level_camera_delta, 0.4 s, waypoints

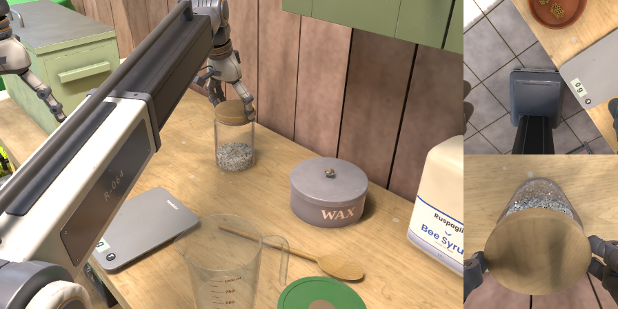R -8 461 941, 17 97 15, -67 0 74, 91, tips 0 -58 146, 12 50 147, -12 51 147. L -399 355 710, 0 100 0, 100 0 3, 126, tips 0 75 145, 12 -74 147, -12 -74 147. Camera 619, -1 53 85, 100 3 0

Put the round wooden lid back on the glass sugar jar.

R495512498499501500485t500529499i500478498m500477498 L500500500
